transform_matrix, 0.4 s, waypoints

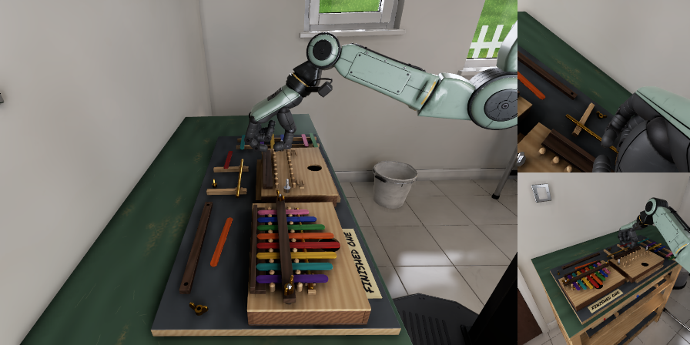R 609 13 123, 0 1 -100, 96 29 0, 5, tips 23 37 127, 25 69 129, 8 53 88, -13 49 78. Camera 431 629 434, 28 -82 -50, -95 -30 -3
matrix: -0.291 0.957 0.003 0.609 0.957 0.291 0.005 0.013 0.004 0.004 -1.000 0.123; gripper: 0.005; thumb: 0.023 0.037 0.127; index: 0.025 0.069 0.129; middle: 0.008 0.053 0.088; ring: -0.013 0.049 0.078

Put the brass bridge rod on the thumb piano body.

matrix: -0.291 0.957 -0.010 0.630 0.957 0.291 -0.006 0.014 -0.003 -0.011 -1.000 0.113; gripper: 0.006; thumb: 0.022 0.038 0.129; index: 0.024 0.074 0.130; middle: 0.008 0.053 0.090; ring: -0.013 0.049 0.080
